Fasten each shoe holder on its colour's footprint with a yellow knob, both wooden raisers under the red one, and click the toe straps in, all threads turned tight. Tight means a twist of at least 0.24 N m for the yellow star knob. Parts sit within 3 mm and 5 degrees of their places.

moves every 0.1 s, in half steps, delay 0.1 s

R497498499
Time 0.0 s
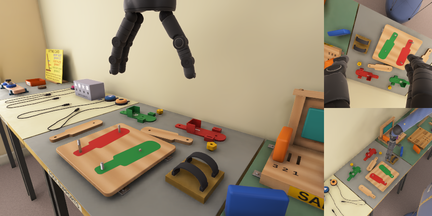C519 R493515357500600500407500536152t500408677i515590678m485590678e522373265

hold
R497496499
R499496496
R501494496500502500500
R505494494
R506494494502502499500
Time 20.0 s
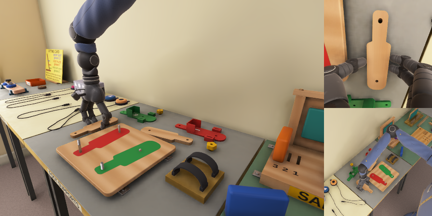C519 R432582423500600500421500562058t500459666i515539668m485539668e503449357

hold
Rt500502498i500497494m500496494
R497508499t500506493i500495493m500495493
R497508499i500495494m500495494
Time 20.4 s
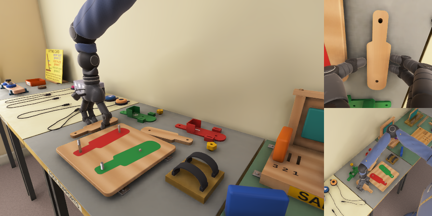C519 R432582423500600500421500562057t500459665i515538666m485538666e503450357

Rt500504500i500499501m500499501
Rt500507502i500495501m500495501
Rt500513501i500491500m500490500
Rt500515498i500489498m500489498
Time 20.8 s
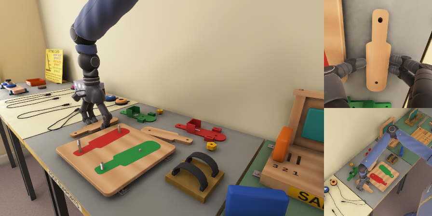C519 R432583423500600500421500562054t500460663i515537663m485537663e503450356

Rt500515496i500488495m500488495
Rt500515494
R496506499
hold
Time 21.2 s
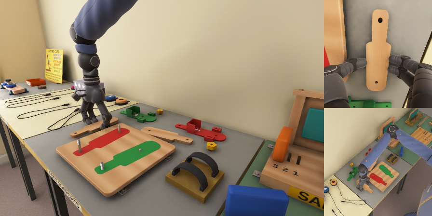C519 R432583423500600500421500562052t500461663i515535663m485535663e503450357

hold
hold
hold
R497492499
R497478499
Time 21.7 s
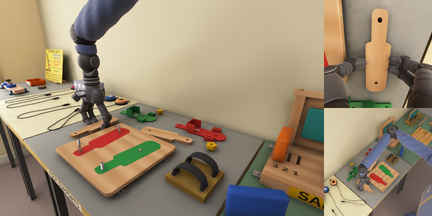C519 R432583423500600500421500562052t500460662i515535662m485535662e503450357

R497454499
R499432496e505462490
R504414486500498500500e514446479
R511404476e524440468
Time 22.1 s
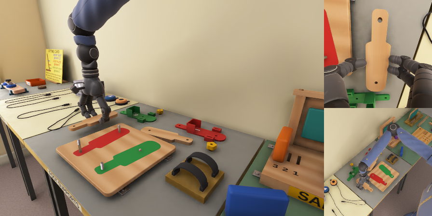C519 R432573423500600500421499562052t500460663i515535662m485535662e504446355

R524414449500496500500
R535434424
R547464408498496501500
R548484404498496501500e562490424
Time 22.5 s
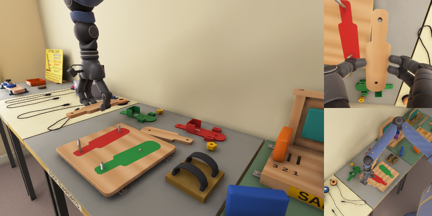C519 R438557411499600501420499560052t500460663i515535662m485535662e513434345

R543498409498496501500
R538502419
R530508434498498501500
R523512451
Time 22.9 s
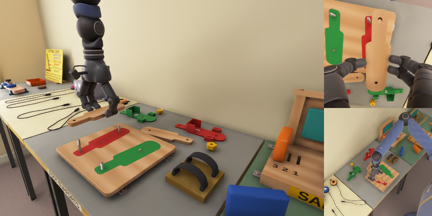C519 R448557393499600501418498558052t500460663i515535662m485535662e525433330

R512514471
R504514486
R498514494
R497516497e497508505
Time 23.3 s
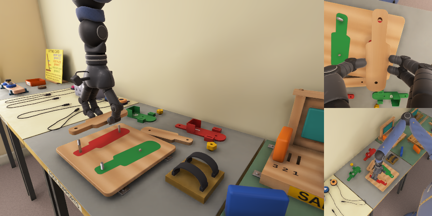C519 R451561388499600501418498557052t500460663i515535662m485535662e530436324

R497514499
R499510498
R499504498
R497500499
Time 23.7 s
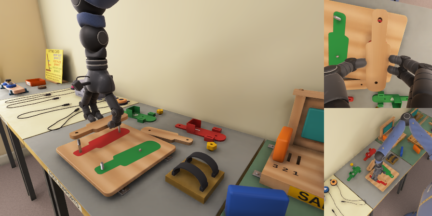C519 R451564388499600500418499557052t500460663i515535662m485535662e530437325

hold
hold
R498502501500498500500
R500506500
R500508500
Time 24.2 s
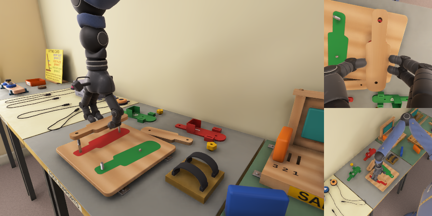C519 R451564388499600500418499557052t500460663i515535662m485535662e529437325

R497508499
R497508499
R497510499
R497512499
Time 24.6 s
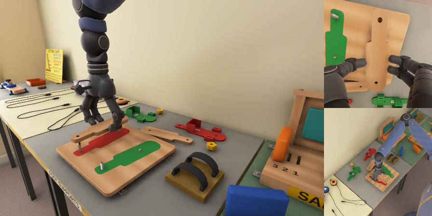C519 R451567388498600500418499557052t500460663i515535662m485535662e530439325

R497512499
R497512499t500516495i500490497m500490497
R497510499
R497512499
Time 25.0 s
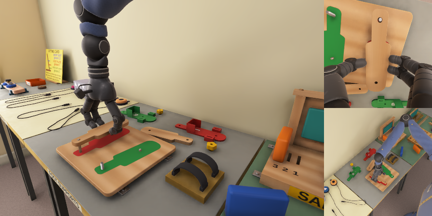C519 R451570388498600500418499557052t500461663i515535662m485535662e530441326

R497516499
R497520499
R498520501
R497516499
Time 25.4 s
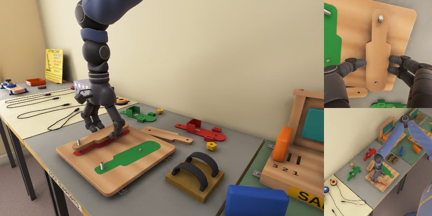C519 R451575388498600500418499557052t500461663i515535662m485535662e529445327

R497510499e502506499
R497504499e500502500
Re503502497
hold
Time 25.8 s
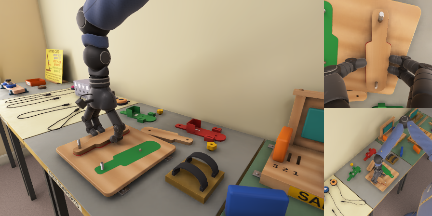C519 R451577388499600500418499557052t500461663i515535662m485535662e529445328

hold
hold
R498494501t500508498i500495499m500495499
R498486501t500499500i500499500m500499500
R497470499t500499501i500501502m500501502
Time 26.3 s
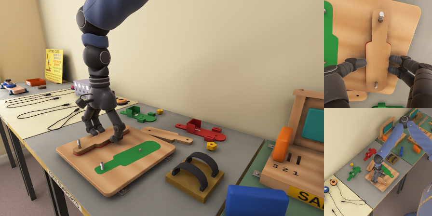C519 R451576388499600500418499557054t500460663i515536662m485536663e529445327

R502454499t500498505i500502505m500502505
R521440506500498500500t500499504i500502505m500502505e511464474
R544436514500496500500t500500502i500502503m500502503
R574448521500494500500t500501499
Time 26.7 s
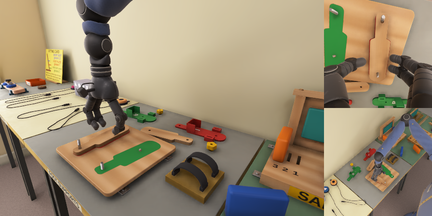C519 R454567389498600501417498556058t500458667i515538667m485539668e530440324

R596468525499494498500
R607486528499494498500i500501500e522494457
R610494531499494498500m500501500e520496462
R610500531499494498500e516500470
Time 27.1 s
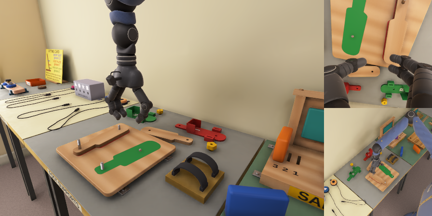C519 R475561395498600500415498552058t500459666i515539668m485539668e535436315

R605504528501494496500
R594512526501494496500
R577520520501494497500
R550532512
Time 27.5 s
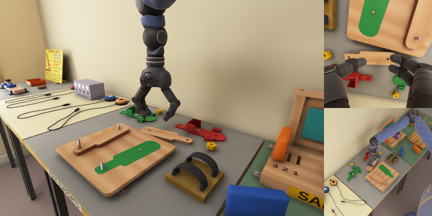C519 R496563402499600500412499548058t500459666i515540668m485540668e538437310

R523536506
R503530501e497516511
R496518499
R496506499
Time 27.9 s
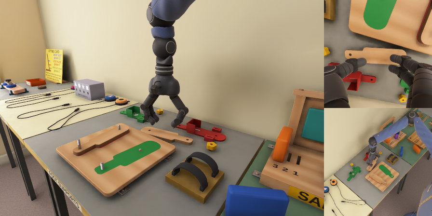C519 R501571403499600500412499547058t500459666i515540668m485540668e539440310

hold
hold
hold
R497504499
R497512499
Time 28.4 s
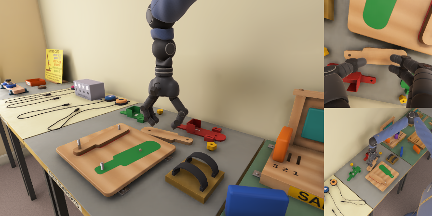C519 R501571403500600501412499547058t500459666i515540668m485540668e539441310

R497522499
R498526501
R497524499
R497518499
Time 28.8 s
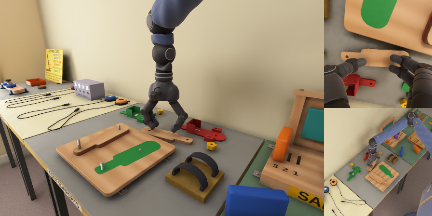C519 R501576403500600501412499547058t500459666i515540668m485540668e538443311

R497512499
R497508499
hold
hold
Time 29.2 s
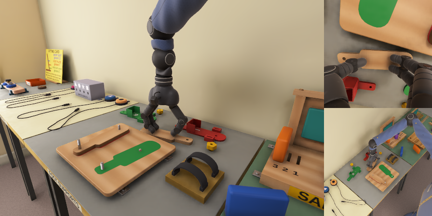C519 R501579403500600501412500547058t500459666i515540668m485540668e538445312

R499502498t500499501
R499500498
R501500502
R504500505t500499501
R509500510t500499502
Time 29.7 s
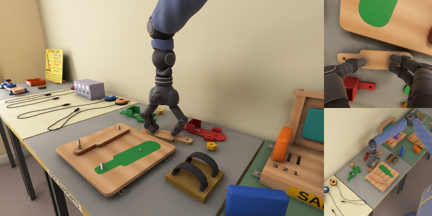C519 R501579403500600501412500547058t500459666i515540668m485540668e538445312

R515500514
R512500513
R507502508500500500500e495500510
Rt500498501
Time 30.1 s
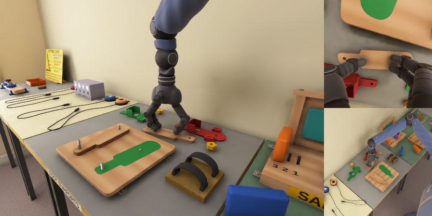C519 R504579406500600500412500547057t500460666i515540668m485540668e537445314

Rt500497501
hold
hold
R499492498
R499482498500496500500
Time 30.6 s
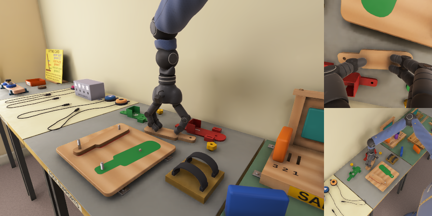C519 R505579407501600500412500547058t500459666i515540668m485540668e537444315

R497476499500476500500
R497476499500454500500t500501499
R499480496500438500500
R499484498500430500500e495480504
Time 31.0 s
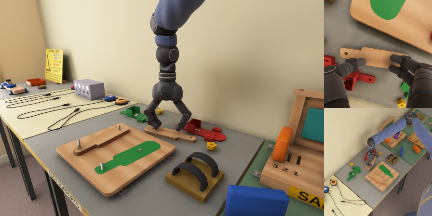C519 R505575407500600500405500532060t500458667i515540668m485540668e537442314

R499486498500428500500
R501488497498428501500e503506497
R505488494500428500500
R506492494500428500500
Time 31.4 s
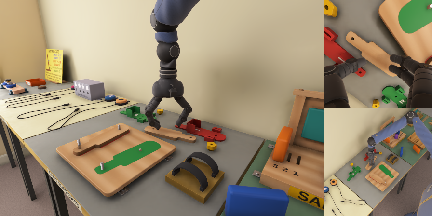C519 R505573406500600500402500481059t500459666i515540668m485540668e537439313

R505492494499428498500
R503492495499428498500e503510497
R503492497500432500500e506514492
R506496494500438500500
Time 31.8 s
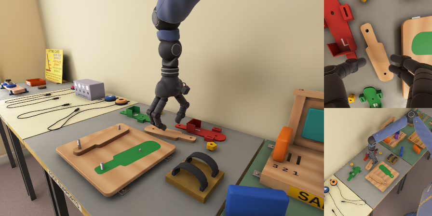C519 R507572405500600500425501434059t500459666i515540668m485540668e537438312

R506494494500456500500
R503494495500472500500
hold
R499498498
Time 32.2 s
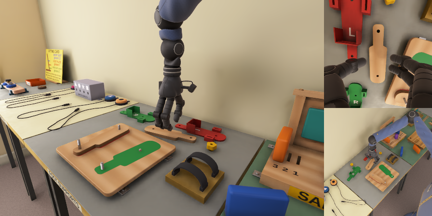C519 R508571404500600501452500412059t500459666i515540668m485540668e538438310

hold
hold
R497506499
R499518496
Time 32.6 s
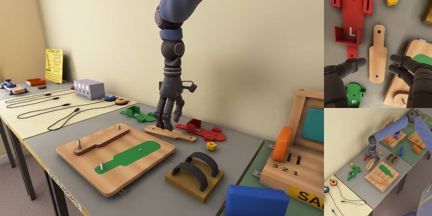C519 R509571404500600500452500412059t500459666i515540668m485540668e538438310

R501532496499498498500
R501538497
R499532498
R497524497
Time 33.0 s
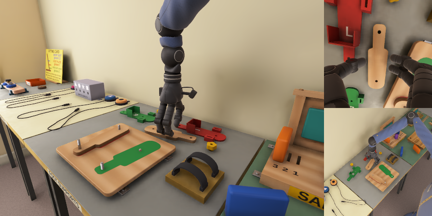C519 R509578404501600500453500412059t500459666i515540668m485540668e538441312

R497514499
R497510499
R497504499
R497504499
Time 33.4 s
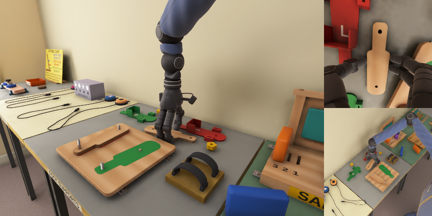C519 R509582404501600500453501412058t500459666i515540668m485540668e538444312

hold
Rt500500501
R497504499500500500500t500502498i500496494m500495494
Rt500505493i500495492m500494492
R497506497i500495494m500495494e496500508
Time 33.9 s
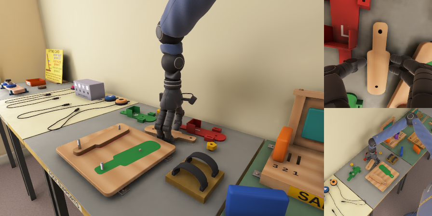C519 R509582404500600501453501412057t500459665i515538666m485539666e538444312

Rt500504501i500499502m500499502e496498508
R497498497t500508503i500495503m500495503
Rt500514500i500491500m500490500
Rt500515497i500489498m500489498
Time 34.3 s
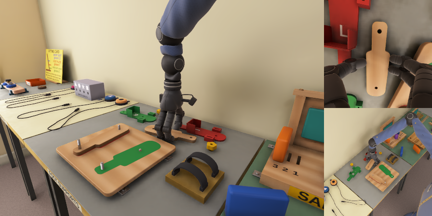C519 R509582404501600501453501412053t500461664i515536664m485537664e538443313

R497504499t500515495i500489495m500488495
Rt500515494i500488495
hold
hold
hold
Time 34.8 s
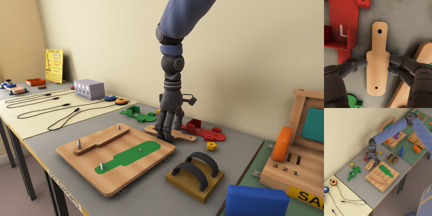C519 R509583404501600501453501412052t500462663i515536663m485536663e538443313

R497492497
R497480497
R498456501
R496432501500502500500
R486412496500516500500
